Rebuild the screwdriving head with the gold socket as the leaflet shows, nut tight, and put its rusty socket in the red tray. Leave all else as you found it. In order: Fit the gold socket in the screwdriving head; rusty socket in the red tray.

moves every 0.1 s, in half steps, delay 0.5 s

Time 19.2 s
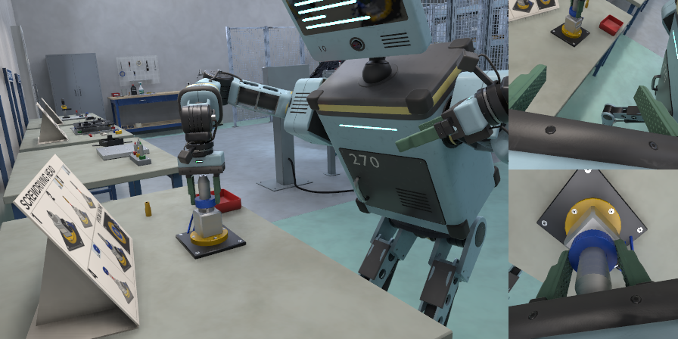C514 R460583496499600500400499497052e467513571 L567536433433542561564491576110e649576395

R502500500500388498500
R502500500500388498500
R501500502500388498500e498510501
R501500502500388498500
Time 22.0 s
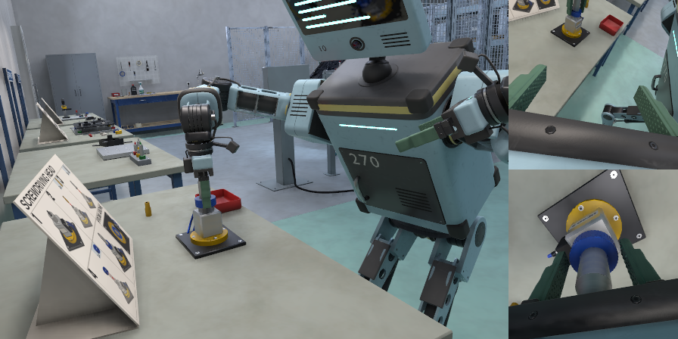C514 R460583496500600500520500402064e465518573 L567536433433542561564491576110e649576395

R500500500502612500500e503488497
R500500500502612500500
R500500500500612502500e502492499
R500500500500612502500
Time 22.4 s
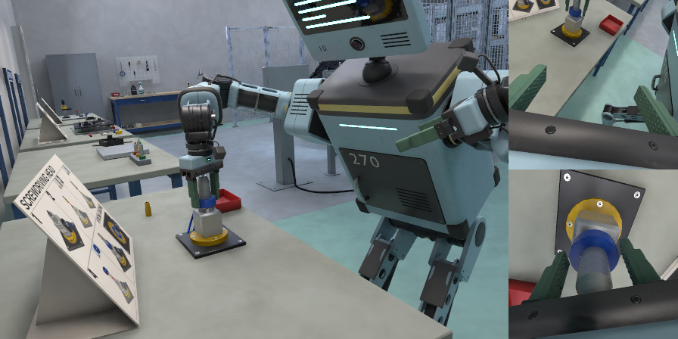C514 R460583496500600500441500420064e466516572 L567536433433542561564491576110e649576395

R500500500500612500500
R500498500500612500500e505484495
R500500500502612500500
R500502500502610500500e503490495
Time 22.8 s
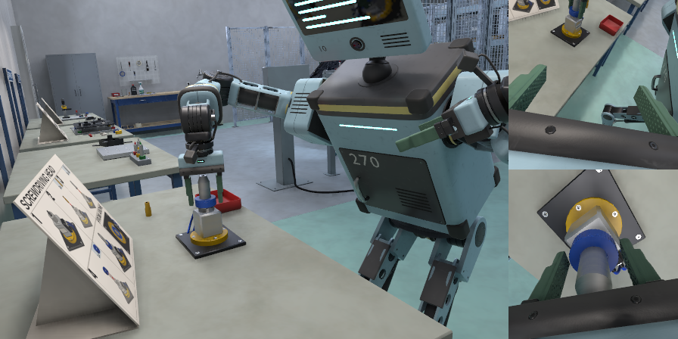C514 R460583496500600500400500501064e467513571 L567536433433542561564491576110e649576395

R500500500500612502500
R500500500500604500500
R500498500500564500500
R500500500500524500500
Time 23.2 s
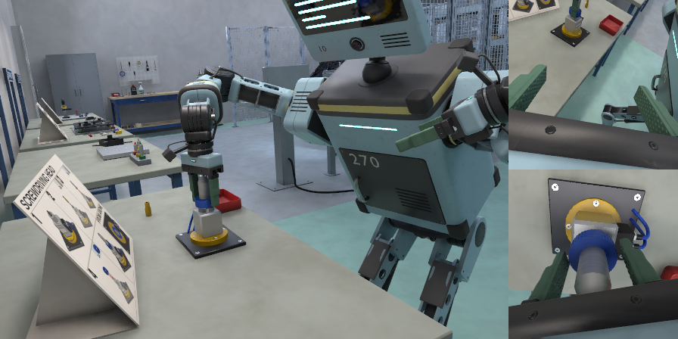C514 R460583496500600500434500575064e468510571 L567536433433542561564491576110e649576395

hold
R500500500500500500460
R500500500500498500460
R500500500500498500460
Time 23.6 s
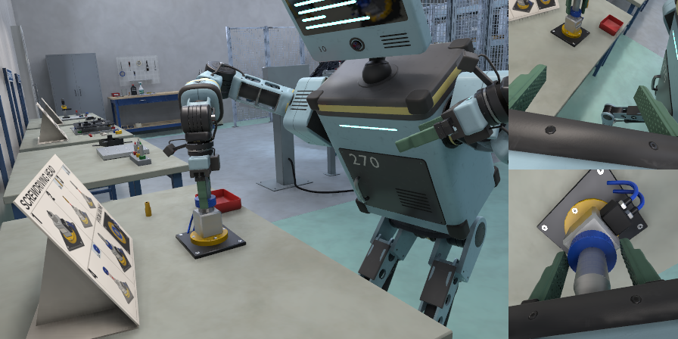C514 R460583496500600500509500600064e469507570 L567536433433542561564491576110e649576395

R501500502500500500490
R501500502502492500490e498506501
R501500502500454500490e495512503
R500500502500412500500
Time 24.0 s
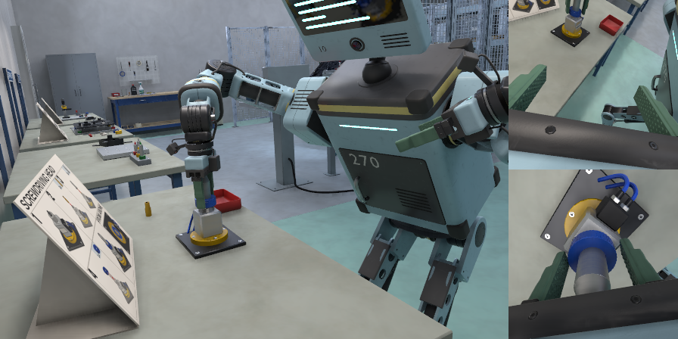C514 R460583496500600500520500598060e469506570 L567536433433542561564491576110e649576395

R500500502500392500500e493518502
R500500502500388498500
R501500502500388498500
R501500502500388500500e495516505
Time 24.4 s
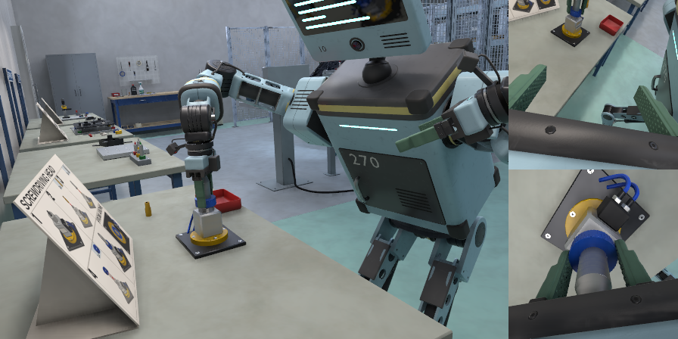C514 R460583496500600500517500598053e469507570 L567536433433542561564491576110e649576395

R501500502500388500500
R502500500500388500500
R502500500500388498500e495518505
R501500502500386498500
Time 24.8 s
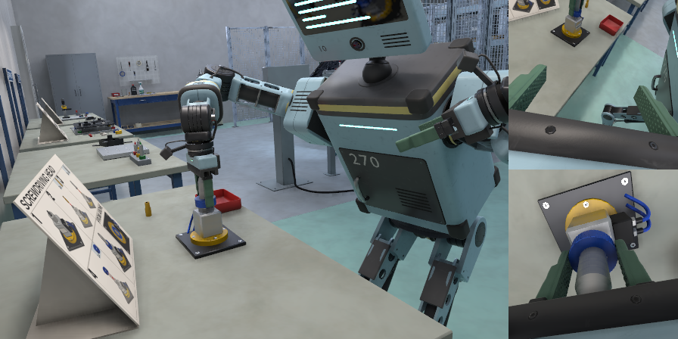C514 R460583496500600500447500585052e468510571 L567536433433542561564491576110e649576395

R501500502500388498500
R502500500500388498500e497514505
R502500500500388498500
R502500500500388498500
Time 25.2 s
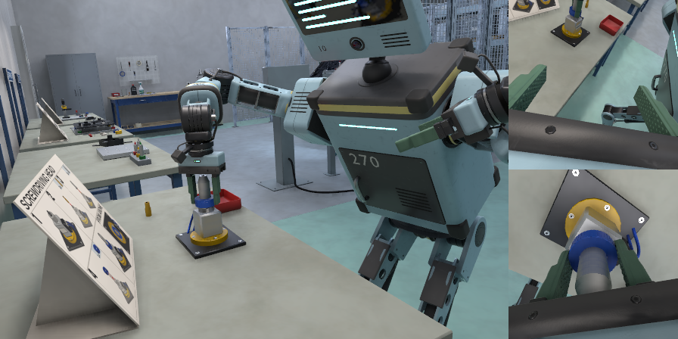C514 R460583496499600500402499518052e467512571 L567536433433542561564491576110e649576395

R501500502500388498500e497512503
R501500502500388498500
R501500502500386498500
R501500502500388498500e497512497
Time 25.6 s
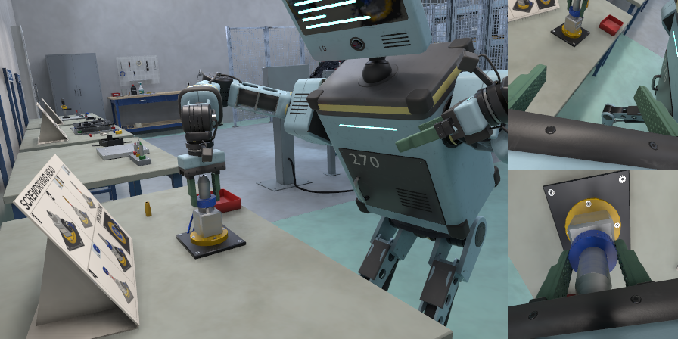C514 R460583496499600500421499439052e466515572 L567536433433542561564491576110e649576395

R501500502502388499500
R501500502500388498500e498512501
R501500502500388500500
R501500502500394500500
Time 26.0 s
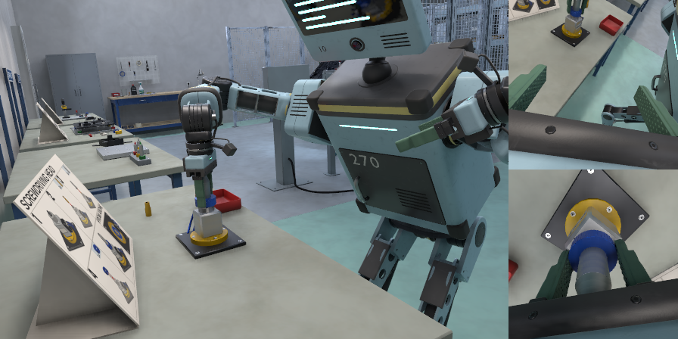C514 R460583496499600499492499400052e466518573 L567536433433542561564491576110e649576395

R501500502500434500500e498508500
R501500502502476500500
hold
hold
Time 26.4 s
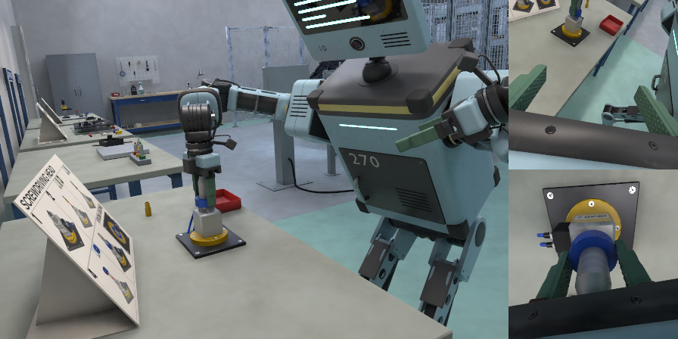C514 R460582496500600499569500427052e465520573 L567536433433542561564491576110e649576395

R501500502500502500511
hold
hold
hold
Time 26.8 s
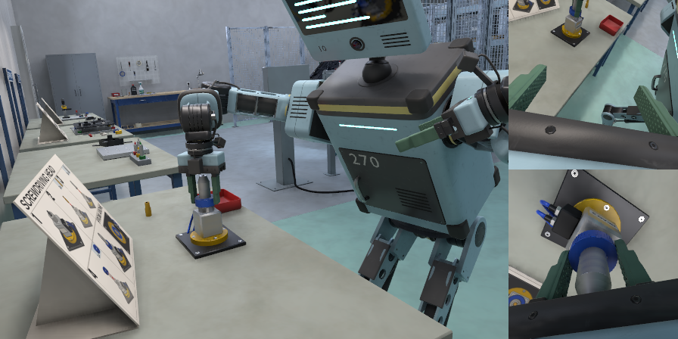C514 R460582496500600499595500470052e465521573 L567536433433542561564491576110e649576395

R499500498502508500500
R500500500502544500500
R500500500500584500500
R500500500500604500500e502492500
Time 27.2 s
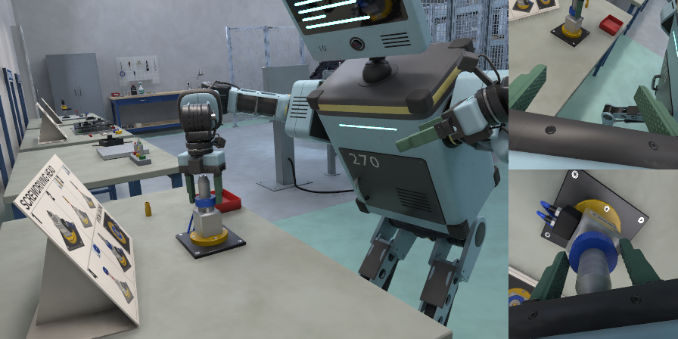C514 R460582496500600499595500470063e465521574 L567536433433542561564491576110e649576395

R500500500500608500500
R500500500500608500500e500498498
R500500500500608500500
R500500500500610500500
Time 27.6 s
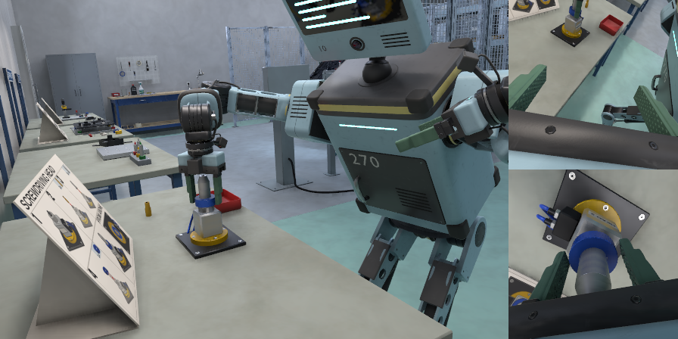C514 R460582496500600500590500457063e465520573 L567536433433542561564491576110e649576395

R500498500500608502500e502490499
R500500500502608500500
R500502500500608500500
R500500500500608502500e502490499
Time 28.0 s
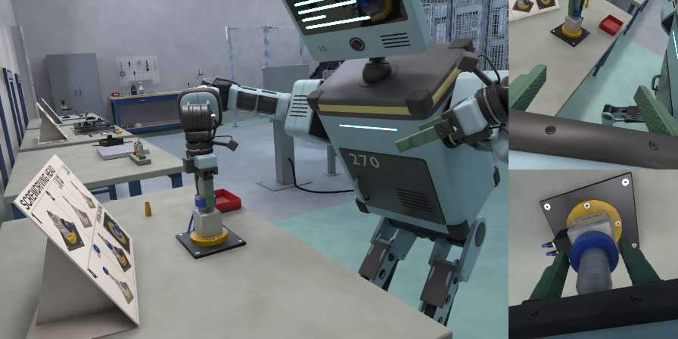C514 R460582496500600500533500406063e465519573 L567536433433542561564491576110e649576395

R500500500500608500500
R500500500500608500500e502492499
R500500500500608500500
R500500500500606500500
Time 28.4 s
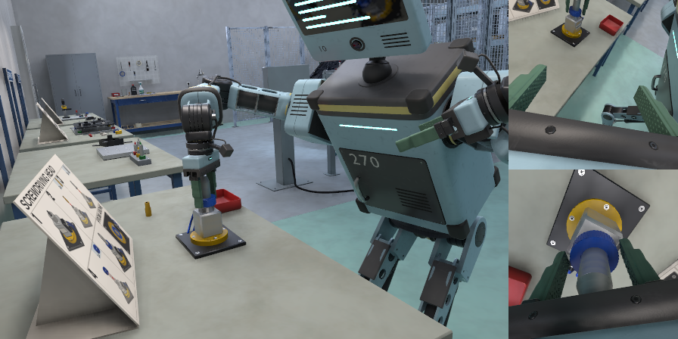C514 R460582496500600500464500407063e466517572 L567536433433542561564491576110e649576395

R500498500502608500500e503490497
R500500500502608500500
R500500500500608502500
R500500500500608502500e504486499
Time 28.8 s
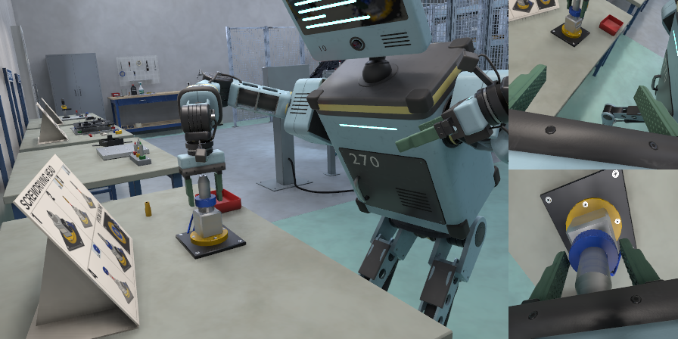C514 R460583496500600500404500471063e466514572 L567536433433542561564492576110e649576395

R500500500500608500500
R500500500500608500500
R500498500500602500500e505486495
R500500500502564500500
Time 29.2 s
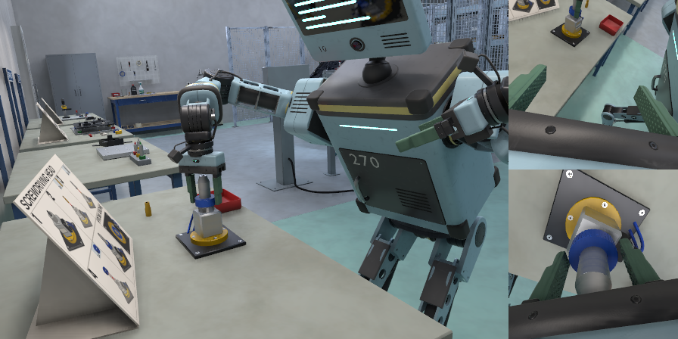C514 R460583496500600500413500549063e467512571 L567536433433542561564491576110e649576395

hold
R500500500
R500500500500500500460
R500500500498500500460
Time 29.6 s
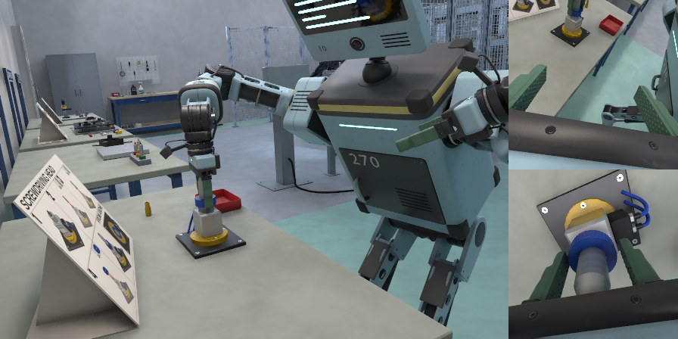C514 R460583496500600500475500597063e468508571 L567536433433542561564491576110e649576395

R500500500500500500460
R500500502500500500490
R500500502500492500490
R500500502500454500490
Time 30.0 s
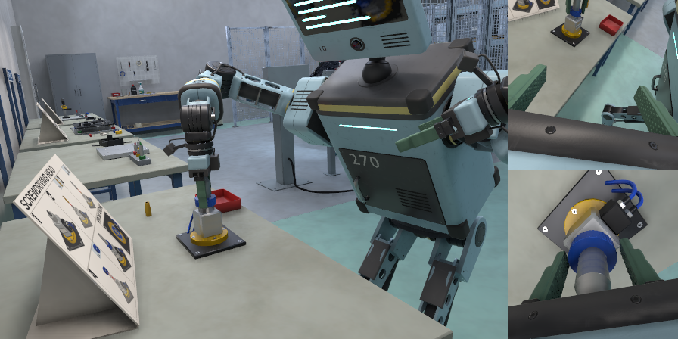C514 R460583496500600500503500600063e469507570 L567536433433542561564491576110e649576395

R500500502500414500500e494516507
R500500502500396500500
R500500502500394498500
R501500502500392498500e495516505
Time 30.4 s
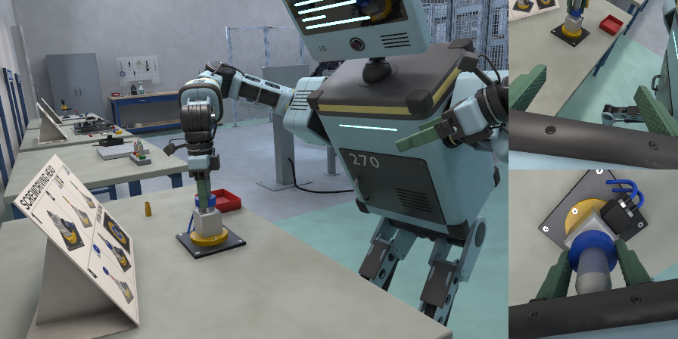C514 R460582496500600500503500600053e469507570 L567536433433542561564491576110e649576395

R500500502500392500500
R502500500498392500500
R502500500499392498500e495518505
R502500500500390498500
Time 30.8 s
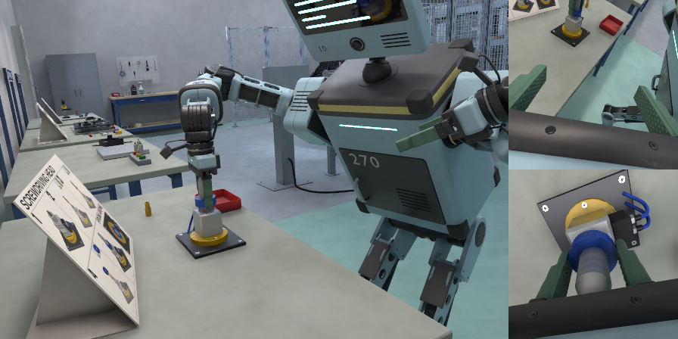C514 R460582496500600500453500588053e468509571 L567536433433542561564491576110e649576395

R501500502500392498500
R502500500500392498500e497512505
R502500500500392498500
R502500500500392498500
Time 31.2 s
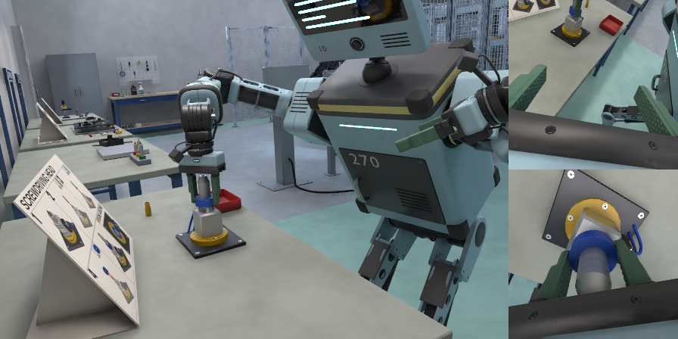C514 R460582496499600500404499527053e467512571 L567536433433542561564491576110e649576395

R502500500500392498500e497512503
R501500502500390498500
R501500502500392498500e496516499
R501500502502392499500
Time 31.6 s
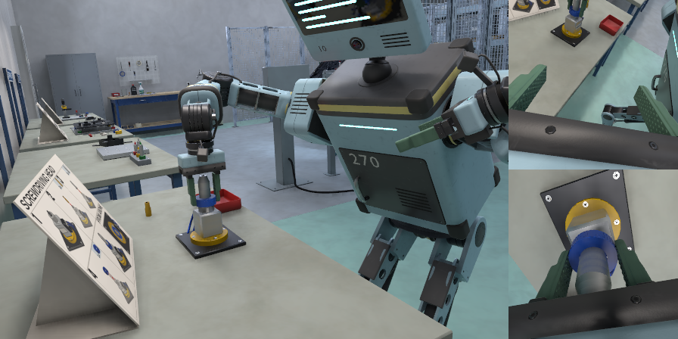C514 R460582496499600500414499449053e466515572 L567536433433542561564491576110e649576395

R501498502502392499500
R501498502502392499500e498510501
R501496502502392499500
R501496502502392500500
